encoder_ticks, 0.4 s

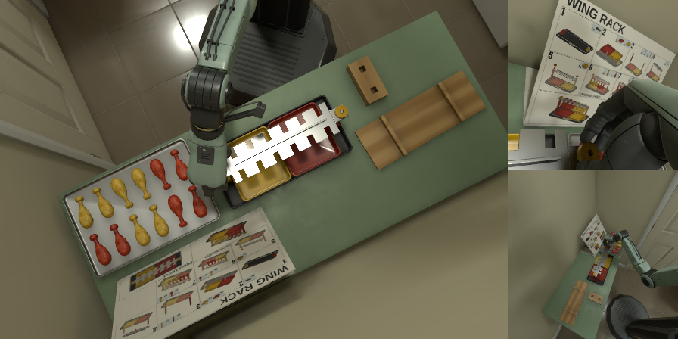R joints -5 11 101 3 -75 -4, 641 76 1019, 0 0 -100, 99 16 0, 21, tips 19 34 149, 32 73 150, 8 75 150, -14 51 67. Torso joints 833. Base. Camera 720 199 2028, -11 -5 -99, -31 95 -1
1994,2171,3200,2080,1191,2000,21,19,34,149,32,73,150,8,75,150,-14,51,67,833,0,0,2048

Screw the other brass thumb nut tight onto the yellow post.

1898,2177,3189,1818,1136,2415,6,20,44,146,30,65,149,8,69,148,-14,51,68,833,0,0,2048
